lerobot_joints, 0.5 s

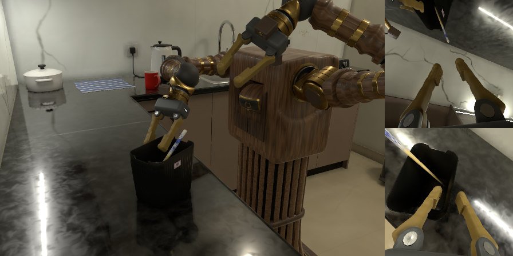R joints 94 -6 96 74 57 65 57, 555 196 976, 58 40 -71, 51 -86 -7, 32. L joints 153 75 69 122 -94 -82 83, 442 360 1176, 77 3 -63, -40 80 -45, 30. Torso joints 309. Camera 785 910 1301, -39 -85 -35, -91 42 0
{"right_j1.pos": 93.6, "right_j2.pos": -6.3, "right_j3.pos": 95.6, "right_j4.pos": 73.9, "right_j5.pos": 57.2, "right_j6.pos": 65.4, "right_j7.pos": 57.3, "right_grip.pos": 32, "left_j1.pos": 153.2, "left_j2.pos": 75.5, "left_j3.pos": 69.3, "left_j4.pos": 121.6, "left_j5.pos": -93.7, "left_j6.pos": -81.5, "left_j7.pos": 83.0, "left_grip.pos": 30, "t1.pos": 308.8}

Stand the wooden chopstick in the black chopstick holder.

{"right_j1.pos": 96.2, "right_j2.pos": -3.8, "right_j3.pos": 97.3, "right_j4.pos": 78.3, "right_j5.pos": 59.3, "right_j6.pos": 68.4, "right_j7.pos": 58.2, "right_grip.pos": 32, "left_j1.pos": 153.2, "left_j2.pos": 75.5, "left_j3.pos": 69.3, "left_j4.pos": 121.7, "left_j5.pos": -93.7, "left_j6.pos": -81.5, "left_j7.pos": 83.0, "left_grip.pos": 30, "t1.pos": 308.8}
